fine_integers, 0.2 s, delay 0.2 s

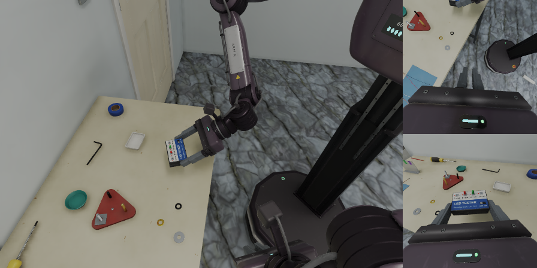R 531 -278 96, 80 -34 -50, -39 -92 0, 84. L 599 70 219, -19 -46 -87, -93 37 1, 11. Camera 759 113 698, -40 -51 -76, -80 60 1
53063,-27780,9618,25144,-5151,14460,8434,59944,6990,21879,15074,-22143,3905,1050

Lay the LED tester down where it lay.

51838,-36137,7135,21406,-10725,12398,7452,59950,6985,21896,15065,-22136,3916,1050
